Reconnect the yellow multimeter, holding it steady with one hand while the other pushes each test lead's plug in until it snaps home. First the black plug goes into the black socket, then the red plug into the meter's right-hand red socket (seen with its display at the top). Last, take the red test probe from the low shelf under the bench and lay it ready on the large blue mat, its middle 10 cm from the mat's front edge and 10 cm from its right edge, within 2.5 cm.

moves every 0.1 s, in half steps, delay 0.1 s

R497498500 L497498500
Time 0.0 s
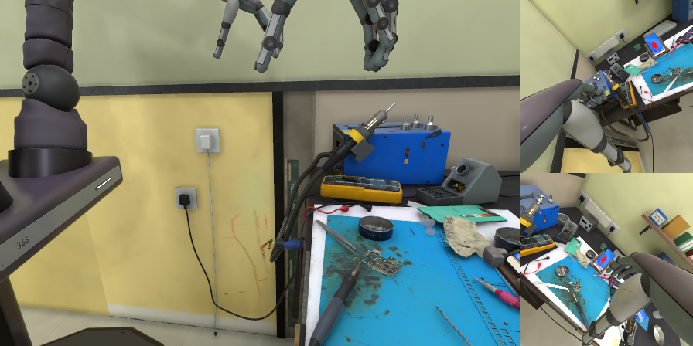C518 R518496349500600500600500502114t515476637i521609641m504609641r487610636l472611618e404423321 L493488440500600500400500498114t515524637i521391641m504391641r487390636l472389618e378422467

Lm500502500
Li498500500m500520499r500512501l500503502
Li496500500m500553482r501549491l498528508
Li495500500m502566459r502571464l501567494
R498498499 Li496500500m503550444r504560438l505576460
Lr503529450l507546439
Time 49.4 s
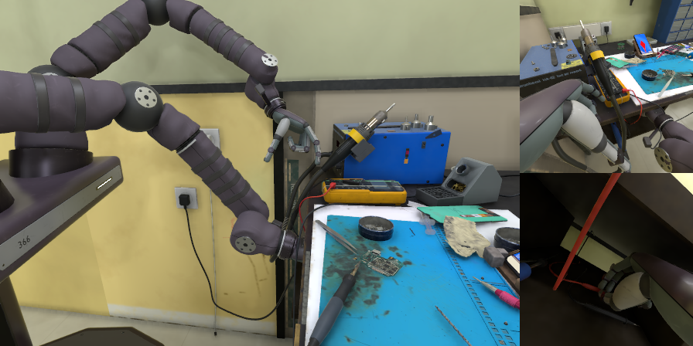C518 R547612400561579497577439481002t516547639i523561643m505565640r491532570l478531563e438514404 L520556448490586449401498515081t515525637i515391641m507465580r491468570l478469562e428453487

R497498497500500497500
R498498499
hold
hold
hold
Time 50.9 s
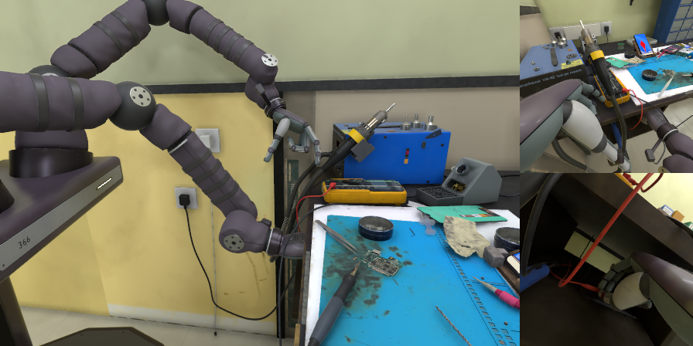C518 R539612405563578498576438482000t516549638i523559642m505564640r491532570l478531563e432513410 L520556448490586449401498515081t515525637i515391641m507465580r491468570l478469562e428453487

R448492525501498506500
R452492520502498507500
R466492513
R479496506
hold
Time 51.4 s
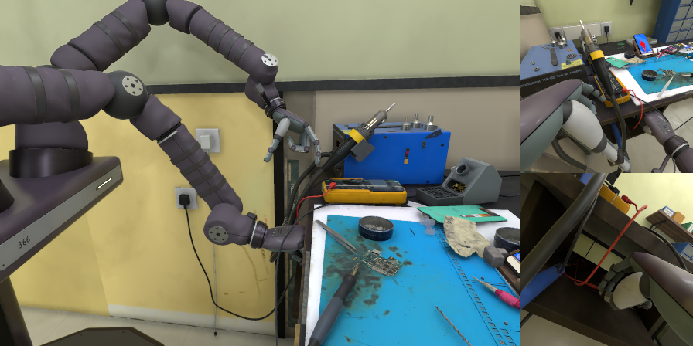C518 R531611410560580499579441482000t516550638i523559642m505564640r491532570l478531563e428508414 L520556448490586449401498515081t515525637i515391641m507465580r491468570l478469562e428453487

hold
R498498499
hold
hold
hold
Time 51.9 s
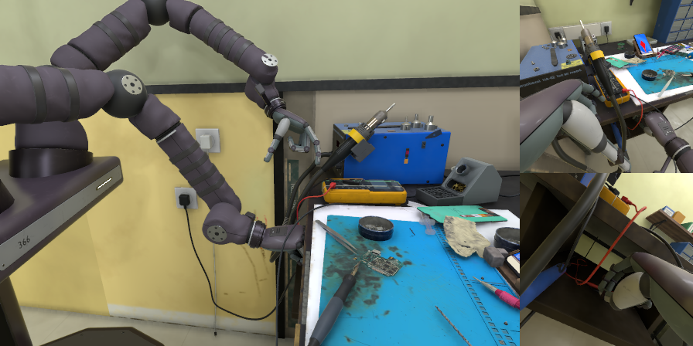C518 R530611410560580499579441482000t516550638i523559642m505564640r491532570l478531563e428508414 L520556448490586449401498515081t515525637i515391641m507465580r491468570l478469562e428453487

Rt500498497i498505499m500506500
hold
Rt501500497m500507501
Rt501501498i499506500m500507501
Ri500506500m500507501
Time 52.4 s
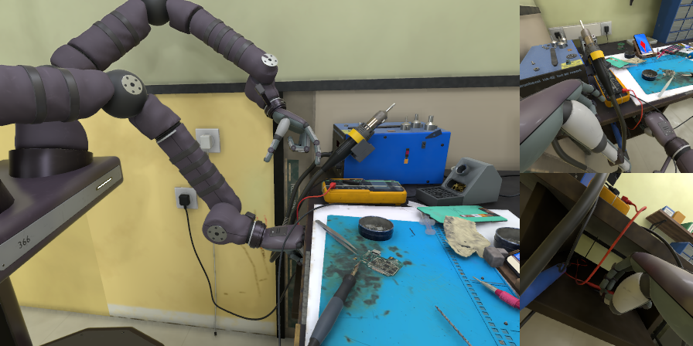C518 R530611410560580499579441482004t516549634i520565641m504572641r491532570l478531563e428508414 L520556448490586449401498515081t515525637i515391641m507465580r491468570l478469562e428453487

Ri500506500m500507500
Ri500507500m500507500
Ri500507500m500507500
Ri500507500m500506500
Ri500507500
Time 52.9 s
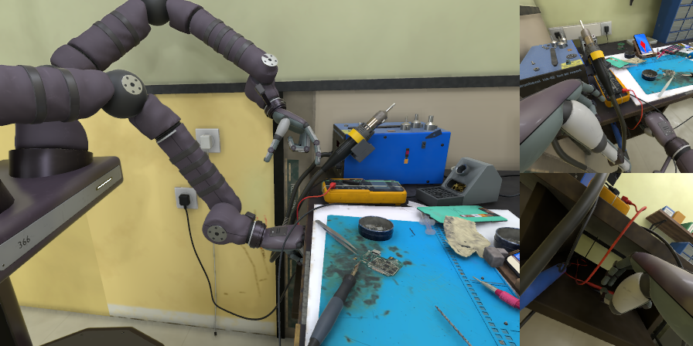C518 R530611410560580499579441482015t517550634i520576641m504583641r491532570l478531563e428508414 L520556448490586449401498515081t515525637i515391641m507465580r491468570l478469562e428453487

Ri500507500
Ri500507500
hold
hold
R506500499500498503500
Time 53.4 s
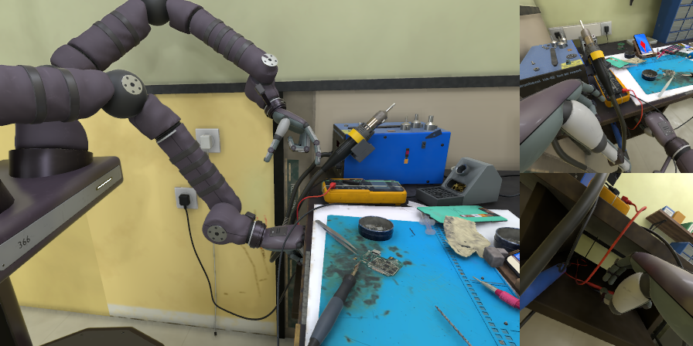C518 R530611410560580499579441482020t517550634i520585641m504585641r491532570l478531563e428508414 L520556448490586449401498515081t515525637i515391641m507465580r491468570l478469562e428453487

R516502500501498506500
R528506500502496510500
R537508499504494514500
R540510499503494515500
R538510498503494513500
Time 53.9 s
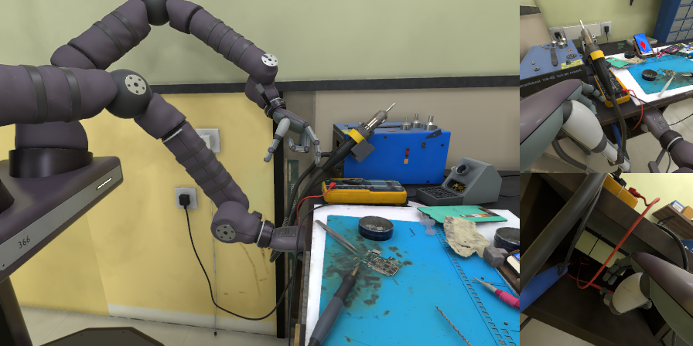C518 R536613410554584502583447484020t517550634i520585641m504585641r491532570l478531563e432507410 L520556448490586449401498515081t515525637i515391641m507465580r491468570l478469562e428453487

R533510498502496510500
R529510496502498507500
R524508496501498506500
R521506494502500504500
R513506497
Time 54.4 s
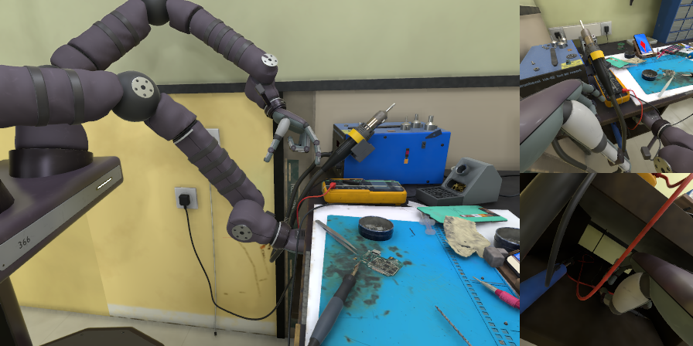C518 R542615410549587504586452485020t517550634i520585641m504585641r491532570l478531563e437509406 L520556448490586449401498515081t515525637i515391641m507465580r491468570l478469562e428453487

R508508496500500503500
R501508498
R498508499
hold
hold
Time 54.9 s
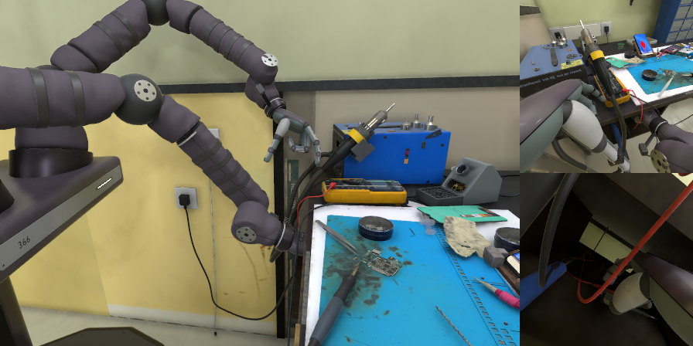C518 R543617410548588504587453485019t517551633i520585641m504585641r491532570l478531563e439510404 L520556448490586449401498515081t515525637i515391641m507465580r491468570l478469562e428453487

hold
R498500499502500501500t501498500
hold
Rt502497500
Rt501498501
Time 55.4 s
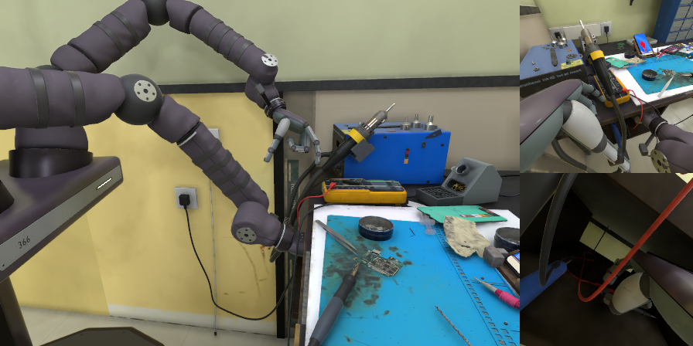C518 R543617410548588504587453485019t518551632i520585641m504585641r491532570l478531563e439510404 L520556448490586449401498515081t515525637i515391641m507465580r491468570l478469562e428453487

Rt500499501
hold
Rt499499502
hold
R500498497499496504500t499498502
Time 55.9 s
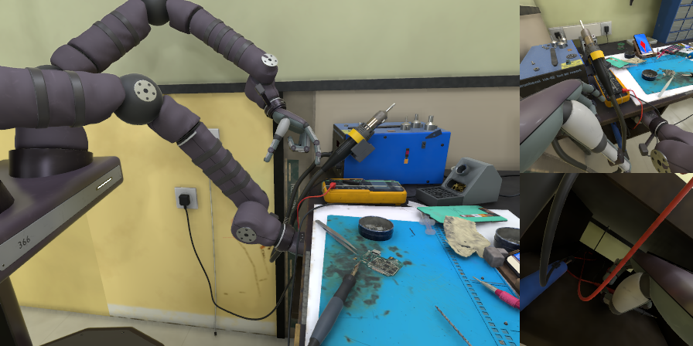C518 R543617410548588504587454485018t517551633i520585641m504585641r491532570l478531563e439510404 L520556448490586449401498515081t515525637i515391641m507465580r491468570l478469562e428453487

R500500497500494510500t500497501
R501500496500494510500t500496501
Rt500495501
Rt500493501
Rt500493501
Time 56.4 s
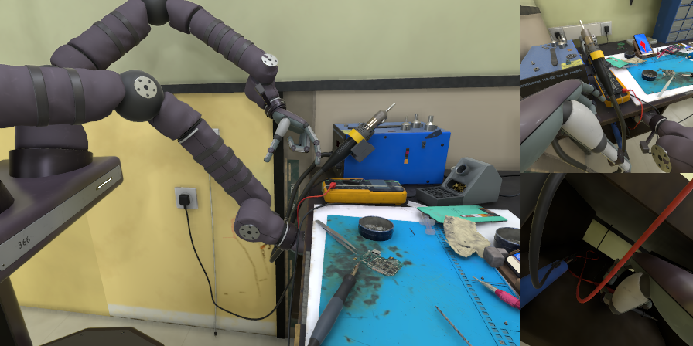C518 R543617410543590505590458488019t518551632i520585641m504585641r491532570l478531563e440508404 L520556448490586449401498515081t515525637i515391641m507465580r491468570l478469562e428453487

Rt500494501
Rt501496501
Rt501498502i501495500m500496500
Rt501500502i502494501m499494500
Rt501502502i503496501m499494500
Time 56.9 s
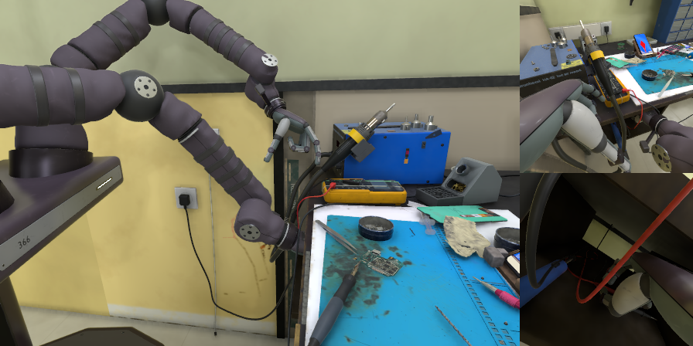C518 R543617409543590505590458488016t519550632i521581641m504582641r491532570l478531563e440508404 L520556448490586449401498515081t515525637i515391641m507465580r491468570l478469562e428453487

Rt501503502i502496501m500494500
Rt501502502i501496501m500494500
Rt501499502i500496501m500494500
Rt500494502i500496501m500494500
Rt499491502i500495501m500493499
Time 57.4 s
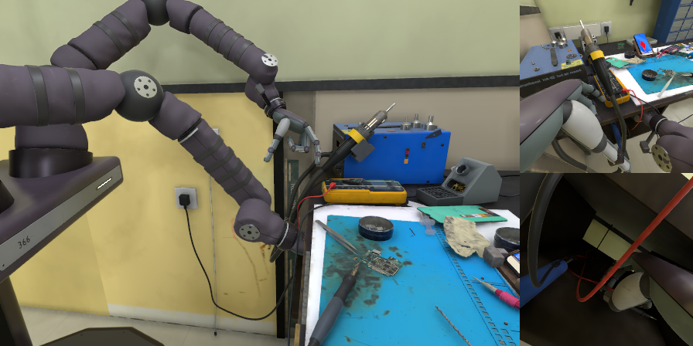C518 R543617409543590505590458488007t520553633i523575643m504574641r491532570l478531563e440508404 L520556448490586449401498515081t515525637i515391641m507465580r491468570l478469562e428453487

R498500499t499493501i500494500
Rt498493501i499494500
Rt498493501i499493500
Ri499494499
Rt498496501i499493499m500497500
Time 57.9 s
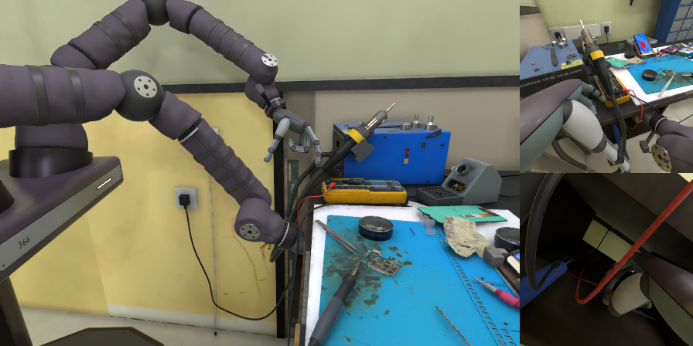C518 R543617410544590505590457488006t519548633i523568644m504569640r491532570l478531563e440508404 L520556448490586449401498515081t515525637i515391641m507465580r491468570l478469562e428453487

hold
hold
hold
hold
R497502497
hold
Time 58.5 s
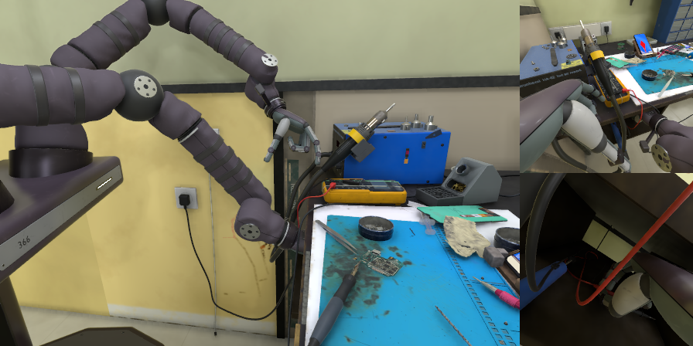C518 R543617410544590505590457488005t518547633i522566643m504568641r491532570l478531563e440508404 L520556448490586449401498515081t515525637i515391641m507465580r491468570l478469562e428453487

hold
R497500497
hold
hold
hold
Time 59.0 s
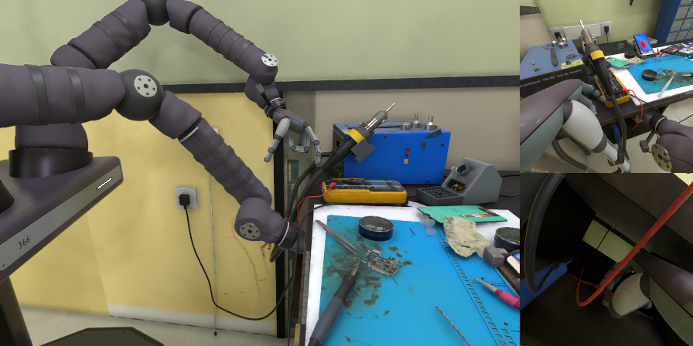C518 R543616410543590505590457488005t518546633i522565643m504567640r491532570l478531563e440508404 L520556448490586449401498515081t515525637i515391641m507465580r491468570l478469562e428453487

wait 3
R498500499
R498500499500500503500
hold
hold
R498498499500500503500t501506501
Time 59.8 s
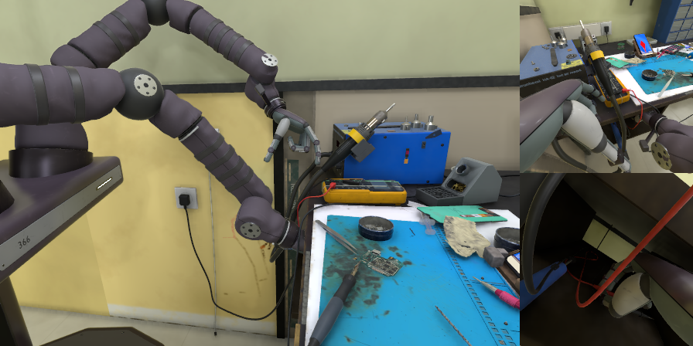C518 R543616410542590505590458488005t518546633i522565643m504567640r491532570l478531563e440507403 L520556448490586449401498515081t515525637i515391641m507465580r491468570l478469562e428453487

Rt500504502
R500498497500498503500t500504502
Rt500506500m500499500
Rt500506498m500497499
Rt500506496m500496499
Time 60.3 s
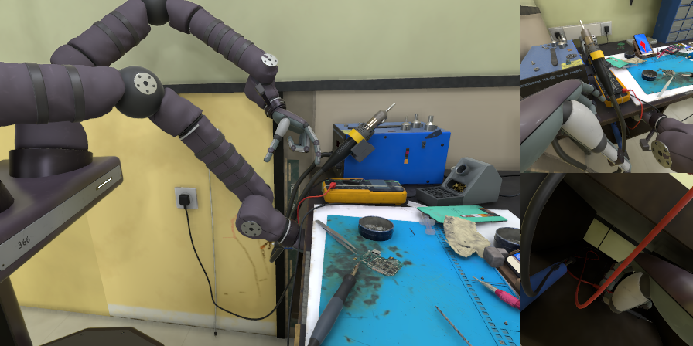C518 R543616410541591506591460488002t518550636i522566644m504568641r491532570l478531563e440507403 L520556448490586449401498515081t515525637i515391641m507465580r491468570l478469562e428453487

R498498499t500505495
hold
hold
hold
hold
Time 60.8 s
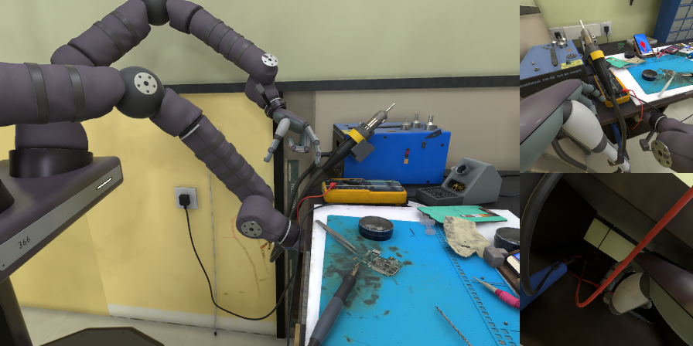C518 R543616410541591506591460489001t518551633i522566644m504567641r491532570l478531563e440507403 L520556448490586449401498515081t515525637i515391641m507465580r491468570l478469562e428453487

hold
R498496499
R498494499502500501500
hold
R500492497500500503500
hold
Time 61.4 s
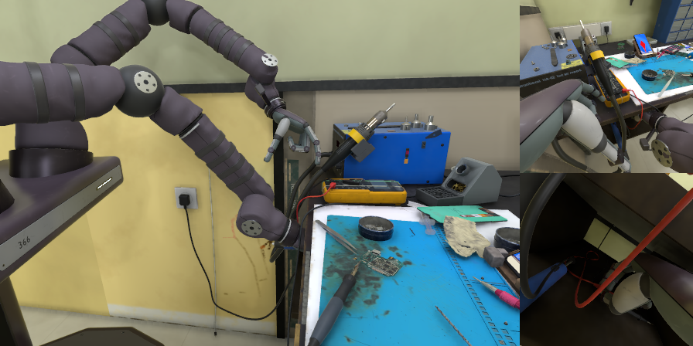C518 R543616410540591506591461488001t518551633i522566644m504567641r491532570l478531563e440506403 L520556448490586449401498515081t515525637i515391641m507465580r491468570l478469562e428453487

R500492497
R498492499
R496490499
R496490499
R494490498
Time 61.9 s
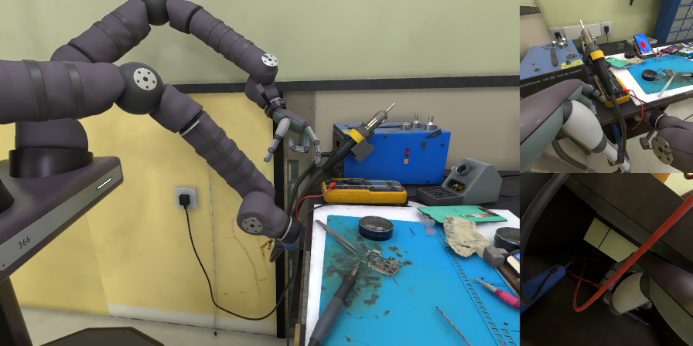C518 R543614410540592506591461489001t518551633i522566644m504567641r491532570l478531563e440504403 L520556448490586449401498515081t515525637i515391641m507465580r491468570l478469562e428453487

R496490499500500497500
R496490499
R494490501
hold
R496492499
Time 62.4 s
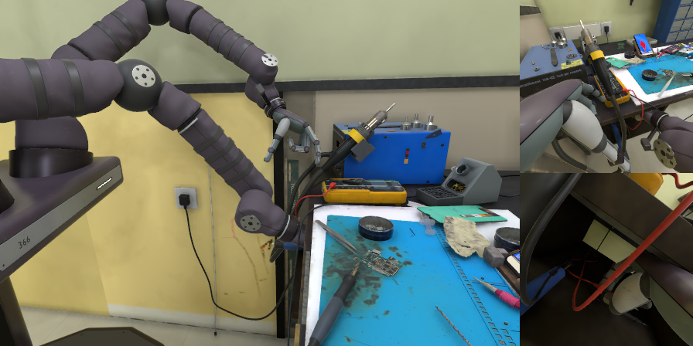C518 R542613410541591506591460489001t518551633i522566644m504567641r491532570l478531563e440503404 L520556448490586449401498515081t515525637i515391641m507465580r491468570l478469562e428453487

hold
hold
hold
R498498499501500498500
hold
hold
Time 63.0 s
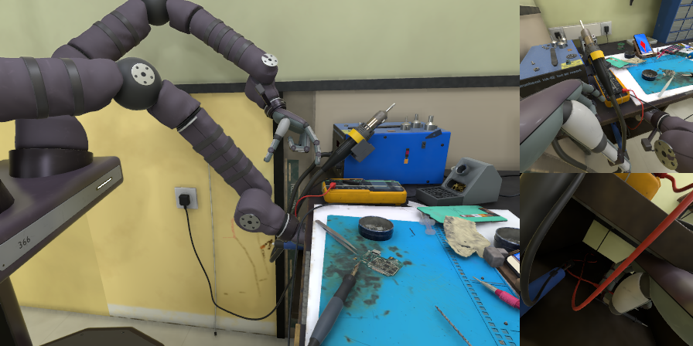C518 R542612410541591506591460489001t518551633i522566644m504567641r491532570l478531563e439503404 L520556448490586449401498515081t515525637i515391641m507465580r491468570l478469562e428453487

hold
hold
R496498499498500499500
R493498499500502497500
R486498501499502494500
R479500503499504492500
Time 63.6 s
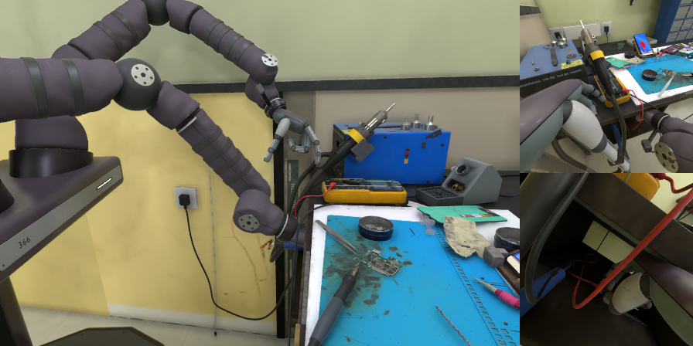C518 R541612410542590505590459488001t518551633i522566644m504567641r491532570l478531563e439503405 L520556448490586449401498515081t515525637i515391641m507465580r491468570l478469562e428453487

R471500504499504489500
R462502505499506489500
R452500508499506492500
R444498511499506494500
R435494514
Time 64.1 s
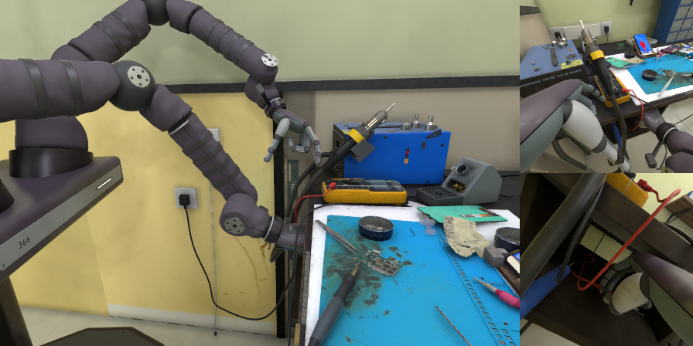C518 R534613412548588503587453485001t518551633i522566644m504567641r491532570l478531563e434503409 L520556448490586449401498515081t515525637i515391641m507465580r491468570l478469562e428453487

R429492514
R422488513500502500500e456474531
R416486514500502503500e451468532
R413478514
R415472513500500503500
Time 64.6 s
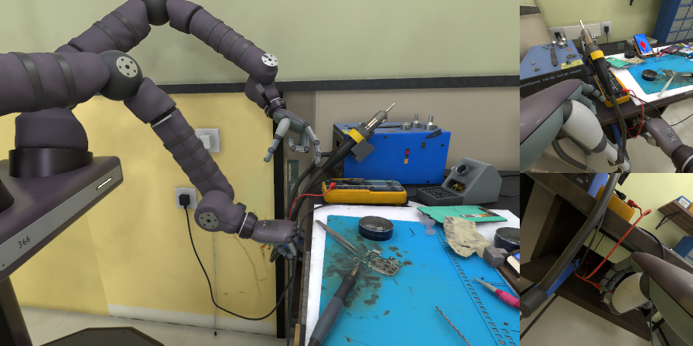C518 R518610415548588503587453484001t518551633i522566644m504567641r491532570l478531563e424497416 L520556448490586449401498515081t515525637i515391641m507465580r491468570l478469562e428453487

R420462512500500503500
R430448510500500503500
R445432504499500504500
R460418501
R477404497499500504500e470408486
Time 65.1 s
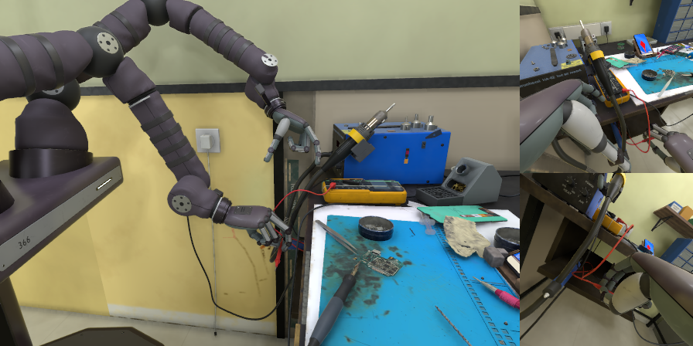C518 R505599417546589502588455484001t518551633i522566644m504567641r491532570l478531563e415483418 L520556448490586449401498516081t515525637i515391641m507465580r491468570l478469562e428453487

R491396492e471406479
R501390486500500503500e476404470
R509390479500500503500e481406464
R517390473500502503500e486410457
R522394467
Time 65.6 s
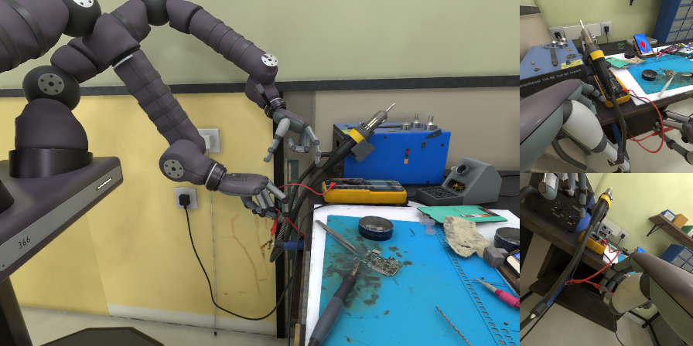C518 R505578414544590502589456484001t518551633i522566644m504567641r491532570l478531563e410464412 L520555448490586449401498515081t515525637i515391641m507465580r491468570l478469562e428453487

R531404459500502503500
R539416446499504502500
R550434433499504502500
R558450420499506502500
R565464408
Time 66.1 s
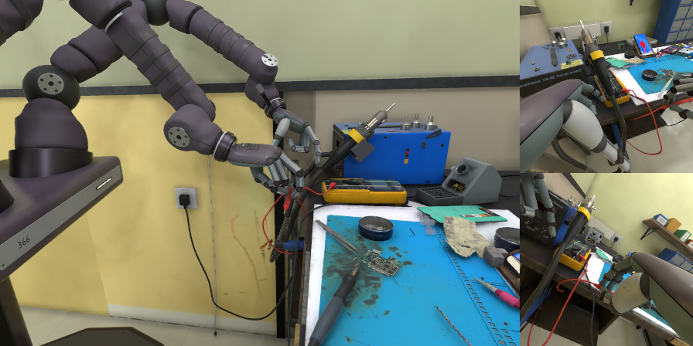C518 R513562403543590501589458482001t518551633i522566644m504567641r491532570l478531563e412451402 L520556448490586449401498515081t515525637i515391641m507465580r491468570l478469562e428453487

R569472404500506500500
R570478399498506499500
R570480399498506499500
R568484398498506499500
R562488399
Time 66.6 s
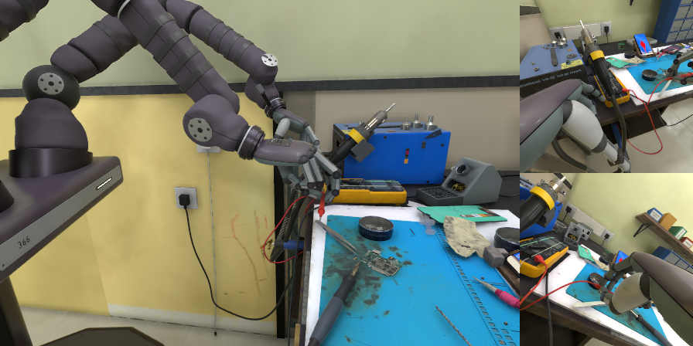C518 R528557383543590498588458479001t518551633i522566644m504567641r491532570l478531563e423450392 L520556448490586449401498515081t515525637i515391641m507465580r491468570l478469562e428453487

R553498398500504500500
R545506397
R538514400498502499500
R534520399498502499500
R531522399
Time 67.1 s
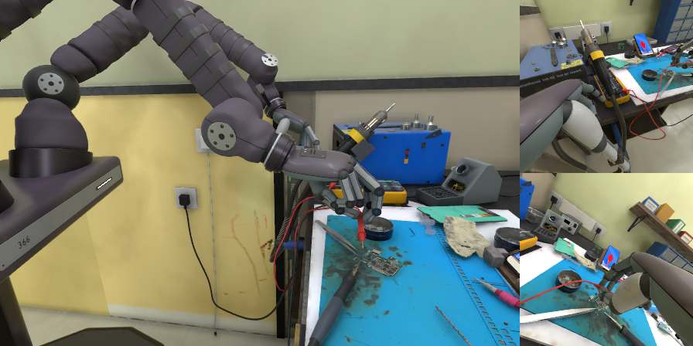C518 R538559362543590497588458477001t518551633i522566644m504567641r491532570l478531563e435451379 L520556448490586449401498515081t515525637i515391641m507465580r491468570l478469562e428453487

R527524401500502500500
R525522407500502500500
R522520420
R518514437
R510508456
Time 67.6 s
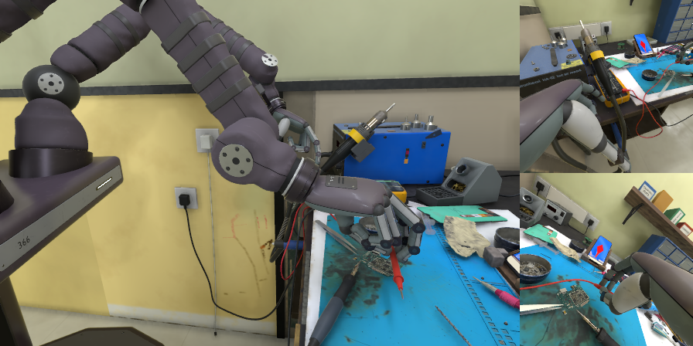C518 R544564344542591496588458476001t518551633i522566644m504567641r491532570l478531563e444453366 L520556448490586449401498515081t515525637i515391641m507465580r491468570l478469562e428453487

R505504475
R500500487
hold
hold
hold
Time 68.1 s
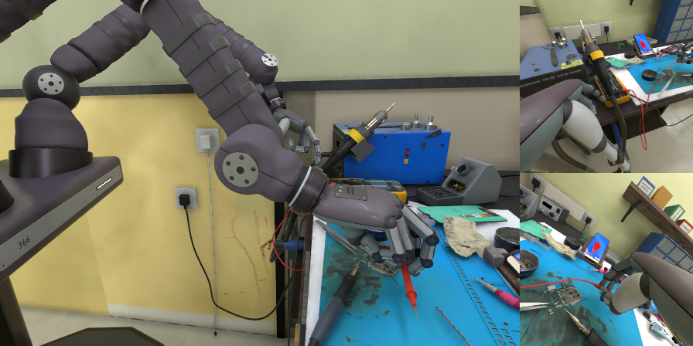C518 R545564341542590496588458476001t518551633i522566644m504567641r491532570l478531563e445454364 L520556448490586449401498515081t515525637i515391641m507465580r491468570l478469562e428453487

hold
hold
hold
hold
hold
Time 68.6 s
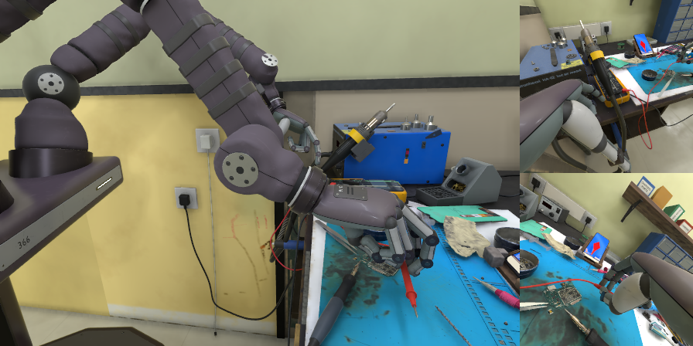C518 R545564341542590496588458476001t518551633i522566644m504567641r491532570l478531563e445454364 L520556448490586449401498515081t515525637i515391641m507465580r491468570l478469562e428453487

hold
R500506497
R501516498
R503530497
R501538498
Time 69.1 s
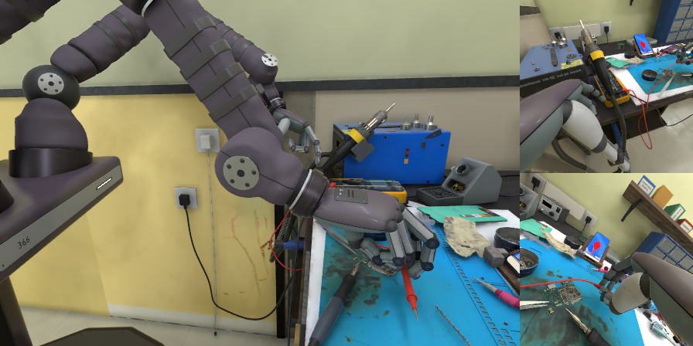C518 R545566341543590496587458476001t518551633i522566644m504567641r491532570l478531563e447456364 L520556448490586449401498515081t515525637i515391641m507465580r491468570l478469562e428453487

R501540498501500498500
R501532498
R500522497
R498514499
R498508499
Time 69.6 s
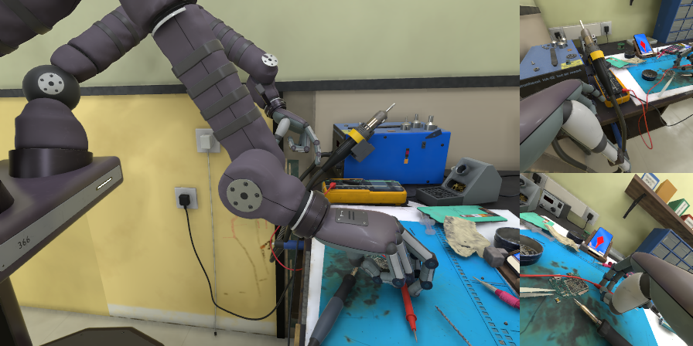C518 R546573341543590496587457476001t518551633i522566644m504567641r491532570l478531563e450460363 L520556448490586449401498515081t515525637i515391641m507465580r491468570l478469562e428453487

hold
hold
Rt499497501i500506500m500506500
Rt498495502i499507500m500505499
Rt498493503i499507500
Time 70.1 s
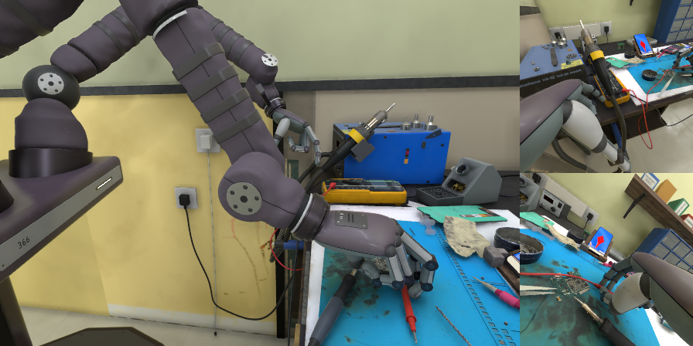C518 R546573341543590496587457476006t518550633i522571644m504571640r491532570l478531563e450461363 L520556448490586449401498515081t515525637i515391641m507465580r491468570l478469562e428453487

R497500497t498493504i500507500m500506500
Rt498493504i501507500m500507501
Ri501505500m500507501
Rt499494503i501502500m500505500
Rt499495502
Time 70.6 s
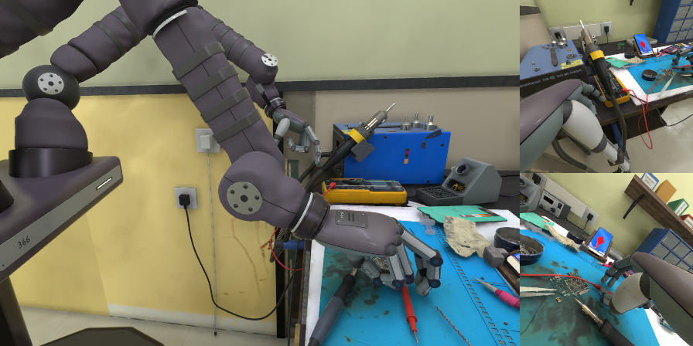C518 R546573341544590496587457476016t518549634i523579644m503580641r491532570l478531563e450461363 L520556448490586449401498515081t515525637i515391641m507465580r491468570l478469562e428453487

Rt499495501m500501500
Rt500495500
hold
Rt500495500
Rt500498499
Rt501501499
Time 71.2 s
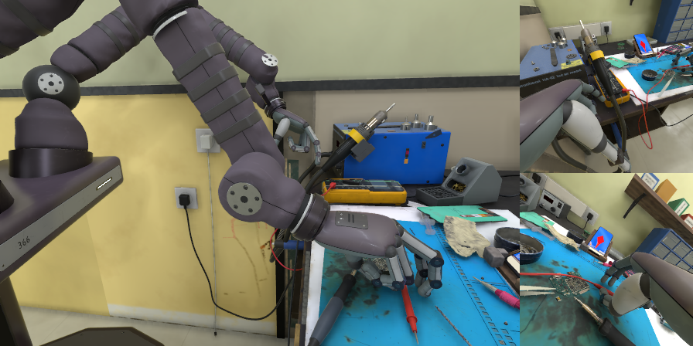C518 R546573341543590496587457476018t518547632i523579644m503581641r491532570l478531563e450461363 L520556448490586449401498515081t515525637i515391641m507465580r491468570l478469562e428453487

Rt501505499
R496496499t502507499
R496490499t501505501
R493476499502500501500t499499502
R489460501502500504500t498495503i499501499
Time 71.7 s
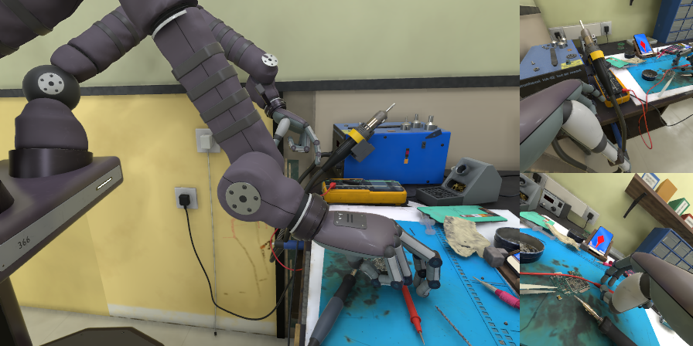C518 R545573341543590496587458476012t519553632i523579644m503581641r491532570l478531563e449460363 L520556448490586449401498515081t515525637i515391641m507465580r491468570l478469562e428453487

R483434502502500507500t498495502i499503499
R479412503503500513500
R475392502503498515500t499499501i499502499
R473384504504498517500
R476402504504498517500i499500499
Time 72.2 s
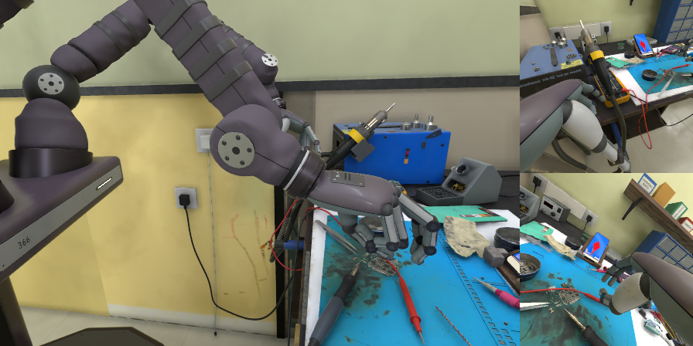C518 R541555342536593498591465476018t517548635i521582642m503581641r491532570l478531563e439446363 L520556448490586449401498515081t515525637i515391641m507465580r491468570l478469562e428453487

R480426502i500499499
R489458501502500507500i500499499
hold
hold
hold
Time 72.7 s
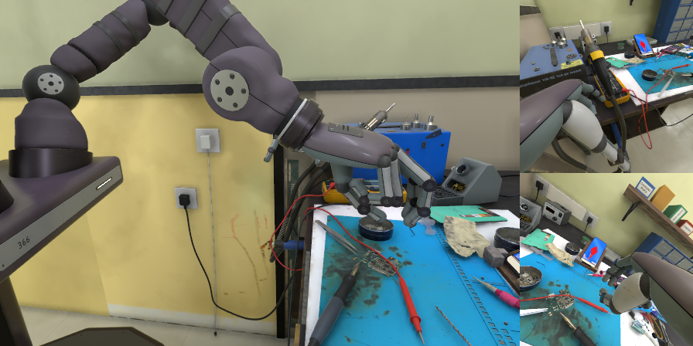C518 R538546343531595500592470476018t517548635i521581641m503581641r491532570l478531563e432441366 L520556448490586449401498515081t515525637i515391641m507465580r491468570l478469562e428453487

hold
R498498499
hold
hold
hold
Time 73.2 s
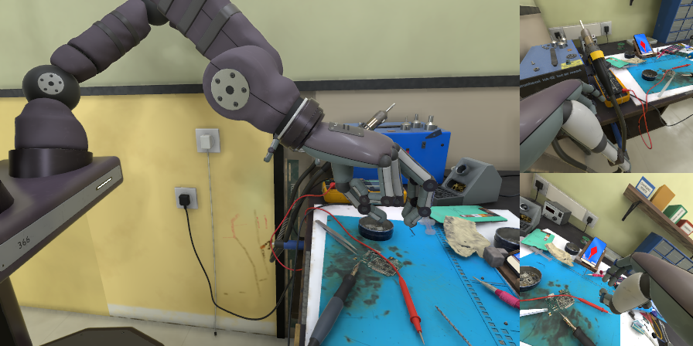C518 R538546343530595500592470475018t517548635i521581641m503581641r491532570l478531563e432441366 L520556448490586449401498515081t515525637i515391641m507465580r491468570l478469562e428453487

hold
hold
hold
hold
hold
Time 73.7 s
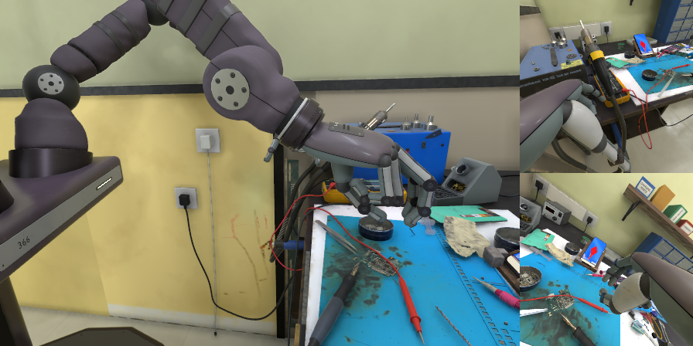C518 R538546343530595500592470475018t517548635i521581641m503581641r491532570l478531563e432441366 L520556448490586449401498515081t515525637i515391641m507465580r491468570l478469562e428453487

done
